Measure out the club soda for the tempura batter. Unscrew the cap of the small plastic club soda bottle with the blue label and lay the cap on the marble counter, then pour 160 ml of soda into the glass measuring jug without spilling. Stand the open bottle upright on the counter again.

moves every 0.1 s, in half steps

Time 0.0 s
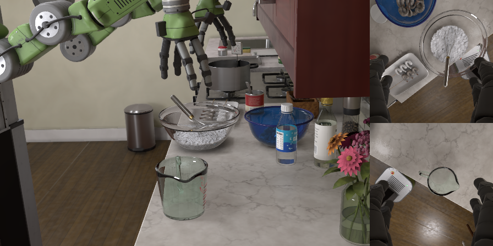C518 R498558518507600503546500411126t518426647i518574647m482574647r482426647e424524532 L521558632507600496425503434126t518574647i518426647m482426647r482574647e445526638

R496498500 L496498500t500499500i500501500m500501500r500499500
R500504504493494501500t500506500i500494500m500494500r500506500 L499500497501510498500t500494500i500506500m500506500r500494500
R508512511480484503500t500512500i500489500m500489500r500511500e507502508 L503506495502526497500t500489500i500512500m500512500r500488500e511514497
R515520518468472505500t500511500i500489500m500489500r500511500 L505510491503542495500t500489500i500511500m500511500r500489500
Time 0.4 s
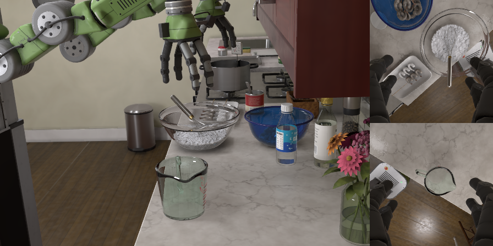C518 R500560519505600494554492416113t518435647i518565647m482565647r482435647e424524534 L521559631508600496417505445114t518565647i518436647m482436647r482564647e445528637

R520524525456462505500t500509499i500490499m500490499r500510499e511502525 L508512490505556496500t500491500i500511500m500511500r500489500e510518494
R524522527448456508500t500506500i500489500m500489500r500511500e504498530 L509512489506566494500t500494500i500511500m500511500r500489500e510518494
R524520527445454508500t500505500i500491500m500491500r500509500e505496532 L507512488505572491500t500495500i500511500m500511500r500489500e507520495
R524514523442452509500t500505500i500495500m500495500r500505500 L503512486505574491500t500495500i500511500m500511500r500489500
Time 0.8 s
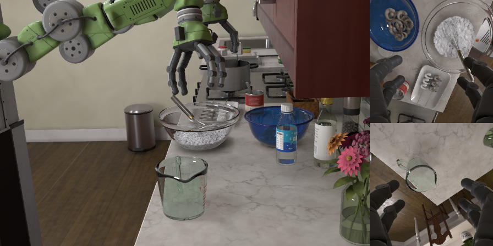C518 R505564523506593463576472441094t518443647i518554647m482554647r482446647e426524546 L524561629511599495401510486094t518557647i518447647m482447647r482553647e447531636

R522512519441452511500t500503500i500499500m500499500r500501500 L502510485507574492500t500493500i500511500m500511500r500489500
R521508516442452514500t500507501i500483500m500483500r500517500 L502508485508574490500t500492500i500511500m500511500r500489500
R520504513444454515500t500499500i500499500m500499500r500501500 L502506485506574490500t500491500i500511500m500511500r500489500
R520500513445454517500t500502500i500498500m500498500r500502500 L500506484505574491500t500491500i500512500m500512500r500488500
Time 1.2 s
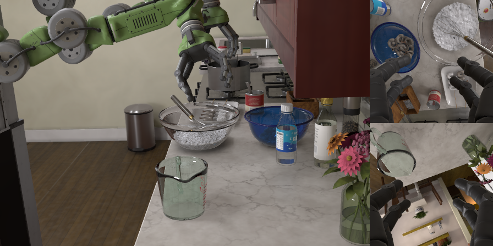C518 R512565526519567428594467493082t518448647i518546647m482546647r482454647e424530557 L525564625514599492414516549068t518546647i518462647m482462647r482538647e445533636

R520498513444456519500t500500499i500507499m500507499r500493499 L500504484508574490500t500491500i500512500m500512500r500488500
R518498512443458521500 L499502486508574490500t500492500i500512500m500512500r500488500
R517498511441460524500i500503500m500503500r500497500 L497500485508574490500t500489500i500506500m500506500r500494500
R516498509441462524500 L497498485507572488500t500488500i500506500m500506500r500494500
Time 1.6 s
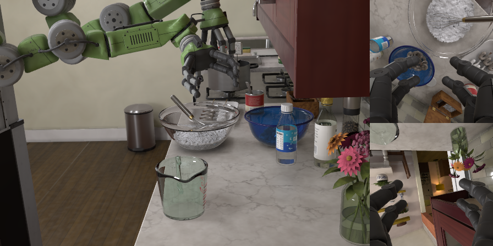C518 R517564529535536414594491534086t518449646i518551647m482551647r482449647e421538562 L526565622516598489455517588044t518533647i518474647m482474647r482526647e444532635

R515498510442464527500 L496498486507574488500t500487500
R515498510441466529500 L494498485507574488500t500495498i500511497m500511497r500489497
R515500510441468529500 L494494485507574488500t500485495i500524491m500524491r500476491
R512502511438470530500 L494496485507574488500t500495499i500504499m500504499r500496499
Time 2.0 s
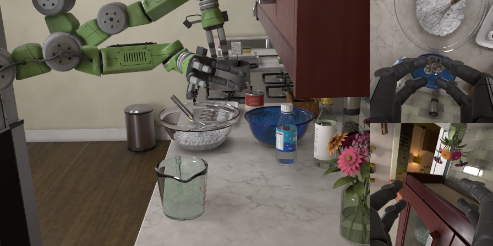C518 R521563531550510414582526551086t518449646i518551647m482551647r482449647e416546563 L525565619517597485504514599020t518522645i518486644m482486644r482514644e443532635

R512502511437472531500 L494494485508572486500t500501502i500491503m500491503r500509503
R514504512437474531500 L493494487508572486500
R513506514438476530500 L493492487509572484500i500492502m500492502r500508502
R511508517437478531500 L493492484509572484500
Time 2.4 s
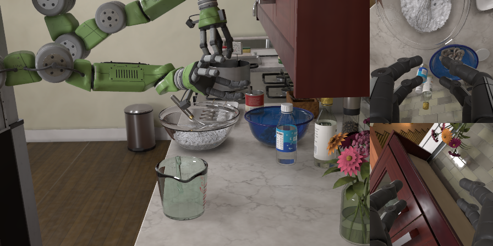C518 R526564536569484429557572539086t518449646i518551647m482551647r482449647e411552561 L525563616519596481563504578029t518522647i518478647m482478647r482522647e441531635

R512508520437478531500e490516490 L493492484509574484500e524552497
R515510522437478531500 L492492486507574483500e526554498
R518514526437478531500 L492496486508576482500
R516516529437478531500 L492494486508574482500e503506499
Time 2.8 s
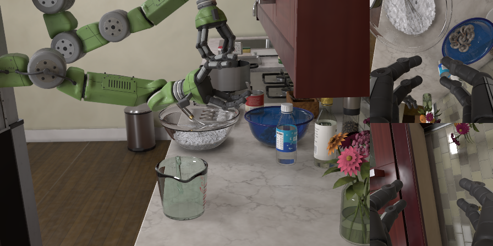C518 R531566542584474452532595505086t518449646i518551647m482551647r482449647e407555557 L524562613519595476594490532029t518523647i518478647m482478647r482522647e443538635

R516512534436478529500 L492488486508572482500
R516514537436478529500 L491490488508572482500e504502500
R518514537436476529500e496504491 L492492486508572482500e504502500
R519516540436476529500 L492492486507572479500e505504498
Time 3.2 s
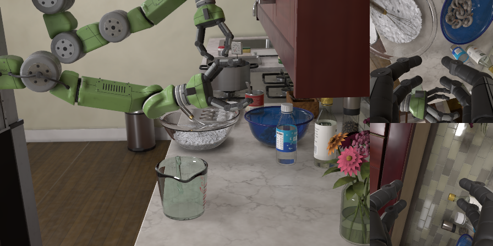C518 R536570552596478480513591461086t518449646i518551647m482551647r482449647e404556554 L523560610518594472594476478029t518523647i518478647m482478647r482522647e444538635

R518514542434476528500e498498492 L492492486507572479500e503500499
R518514542434476528500e499502493 L492494486507572479500e503498499
R519510540436476529500 L492494486507572479500e503500499
R516508537436476529500 L492494486505572478500e503498499
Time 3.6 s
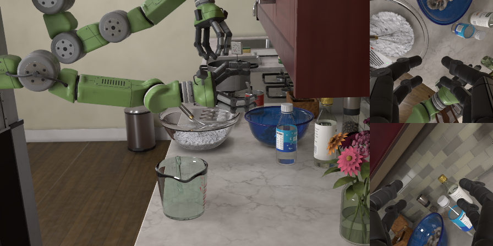C518 R540575562600496504506563423086t518449646i518551647m482551647r482449647e404555551 L521559607516593467564465431029t518523647i518478647m482478647r482522647e444538635

R515502531434478528500 L492496486506572476500
R511498525437482527500 L492498486506568476500
R510490519442482527500 L492496486504564480500e504500497
R506488515450484525500e520488502 L492498489503556481500e513510498
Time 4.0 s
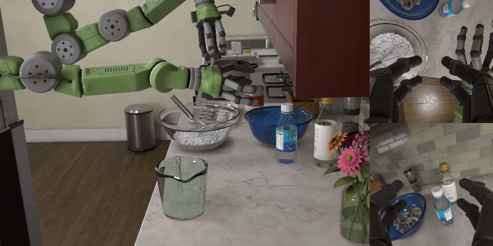C518 R543576566597518513508527404086t518449646i518551647m482551647r482449647e405556551 L520559604514592464521462410029t518523647i518478647m482478647r482522647e443537635

R504484505458490518500e519488503 L495500493504544484500e510508499
R500486500467494514500e516484504 L497500494504534489500
R499484497475496511500e514478503 L495498493500526491500
R497490496484498507500e511484501 L494500494501516494500
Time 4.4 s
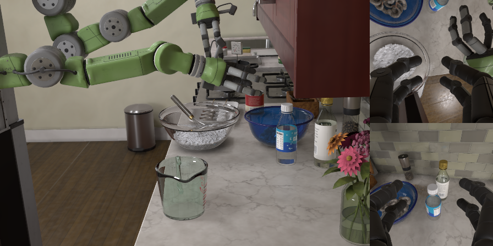C518 R544573567594534511511501401086t518449646i518551647m482551647r482449647e408553551 L520560603512592462490463408029t518523647i518478647m482478647r482522647e444538634

Re506494501
R497496498 L496498500500500500500
hold
hold
hold
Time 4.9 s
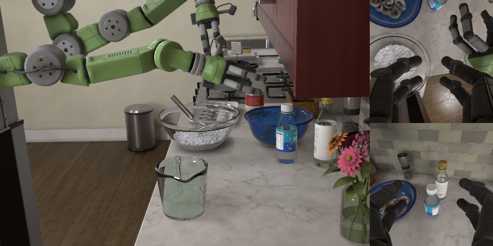C518 R544573566593534511511500401086t518449646i518551647m482551647r482449647e409552552 L520560603512592462489463408029t518523647i518478647m482478647r482522647e444538634

L497498498
R494498499 L495496497
hold
L494498499
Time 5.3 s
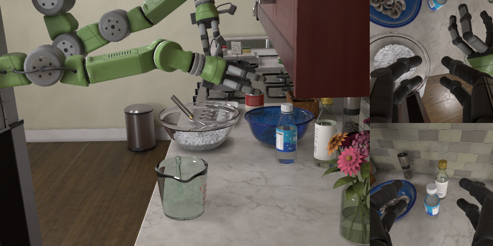C518 R544573566593534511511500401086t518449646i518551647m482551647r482449647e408552552 L520559603512592462489463408029t518523647i518478647m482478647r482522647e444537634

hold
hold
hold
R497506498e502510501 L497506498e504510500
R497522498e502524501 L497522498e504526500
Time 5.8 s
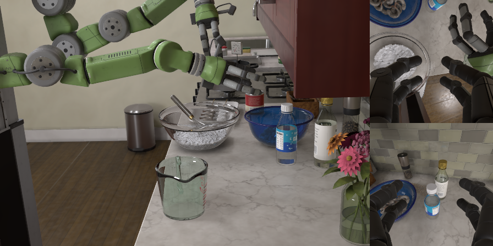C518 R544574566593534511511500401086t518449646i518551647m482551647r482449647e408553552 L519560603512592462489463408029t518523647i518478647m482478647r482522647e443538634

R497536498e503540499 L497536498e504540500
R498544499e504548500 L498546499e504548500
R498554499e503552499 L498554499e503554499
R496552500e503548499 L496554500e502552501
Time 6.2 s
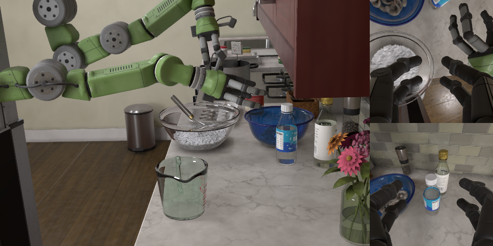C518 R544584566593534511511500401086t518449646i518551647m482551647r482449647e408563552 L520571603512592462489463408029t518523647i518478647m482478647r482522647e444549634

R496548500e503544499 L496546500e502546501
R496540500e504542500 L496540500e503542499
R497538498e504542500 L497538498e504542500
R497542498e504544500 L497540498e504544500
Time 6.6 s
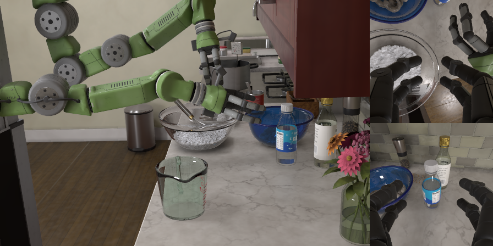C518 R544594566593534511511500401086t518449646i518551647m482551647r482449647e408573552 L519581603512592462489463408029t518523647i518478647m482478647r482522647e443559634

R498538499e504542500 L497536498e504540500
R498524499e504534500 L498524499e504530500
L498508499
hold
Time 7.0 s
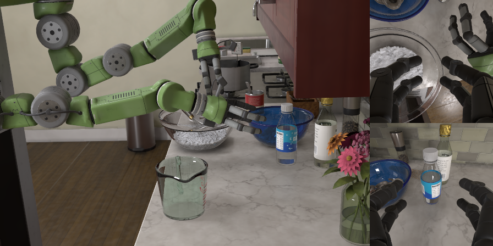C518 R544600566593534511511500401086t518449646i518551647m482551647r482449647e408580552 L520587603512592462489463408029t518523647i518478647m482478647r482522647e444565634

hold
hold
hold
R515514502t500505500i500498500m500498500r500502500
